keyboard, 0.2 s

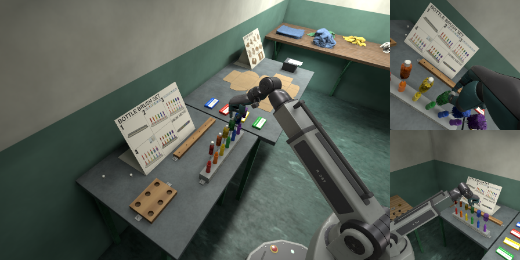R 222 632 813, 1 100 -1, -83 1 56, 0, tips 16 41 122, 16 64 122, 7 36 82, -8 29 69, -17 30 60. Base. Camera 874, 4 66 75, 100 -6 0

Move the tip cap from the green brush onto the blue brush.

> ring 0 0 -1
